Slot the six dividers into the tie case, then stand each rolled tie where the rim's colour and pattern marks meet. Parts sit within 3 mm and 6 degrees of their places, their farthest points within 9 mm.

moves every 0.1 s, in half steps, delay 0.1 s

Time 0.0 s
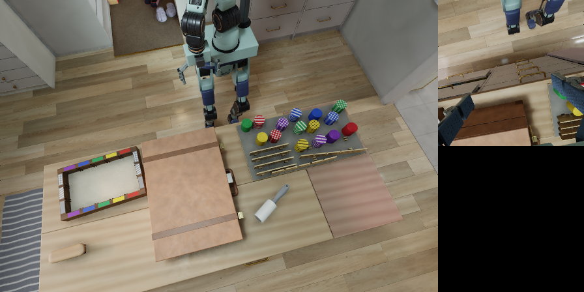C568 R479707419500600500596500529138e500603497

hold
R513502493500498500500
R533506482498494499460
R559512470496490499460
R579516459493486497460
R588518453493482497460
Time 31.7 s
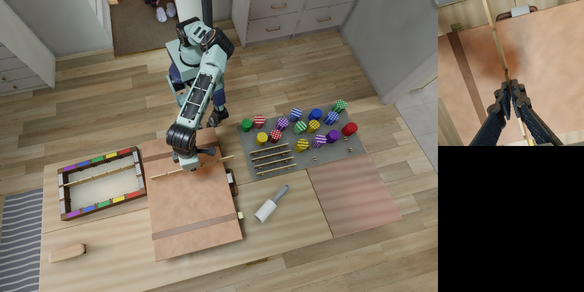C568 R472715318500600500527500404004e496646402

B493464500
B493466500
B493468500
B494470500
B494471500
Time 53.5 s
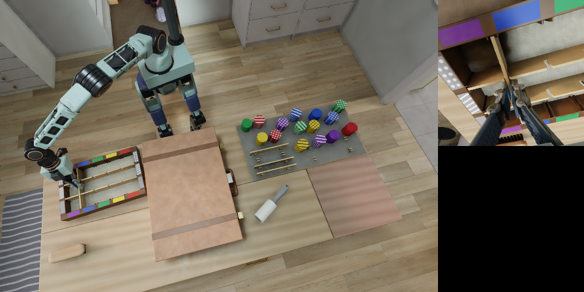C568 R333765310509595471595501532004e389666383

hold
R500500500
hold
hold
hold
R500500500500500500513
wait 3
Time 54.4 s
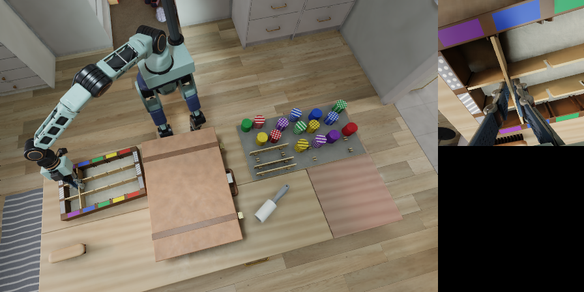C568 R333765310509595471595501532018e389665383

R500496500
R500482500
R504464501
R522448505500496500500
R543440510500494500505
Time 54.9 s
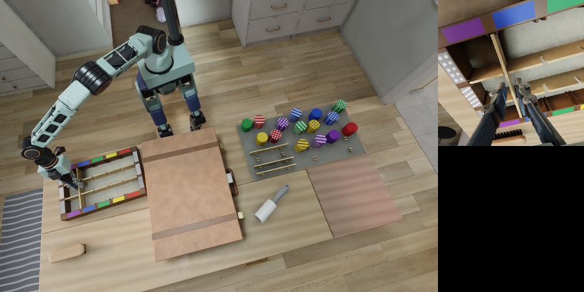C568 R334759310509595471595501532019e389663384

R569440515502490500500
R588446519502488500500
R597450521502486500500e571432523
R598454523502486500500e569440525
R600454522504486499500
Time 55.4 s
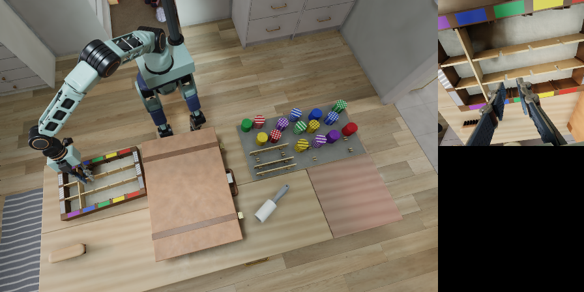C568 R356744315512595472591501542024e404644389

R600456522504484499500
R600456522504482501500
R600458522502482501500
R602456522502482500500
R600458522504480499500e546466539
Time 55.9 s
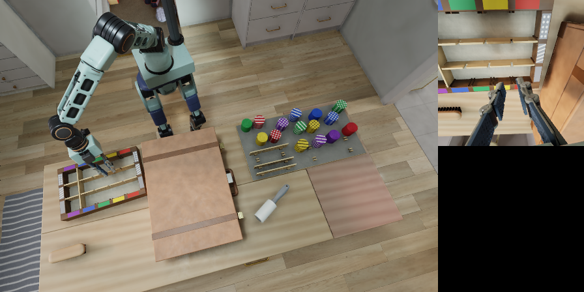C568 R384732320515596475583501555024e421629399

R599462520504478499500e544470539
R602466522502478501500e538470540
R604470523502476501500e534474541
R606476523502476501500e531480536
R608486522504474499500e528484533
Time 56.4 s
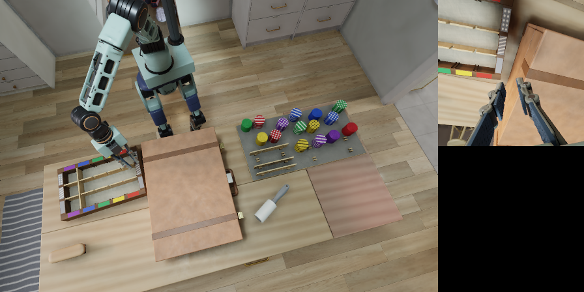C568 R412722326518596481570501572024e432620411

R606492525504474499500e527486527
R606496525502474501500e527490527
R608498524502472501500e526494523
R608498524502472501500e527496518
R606498523500472502500e528498516
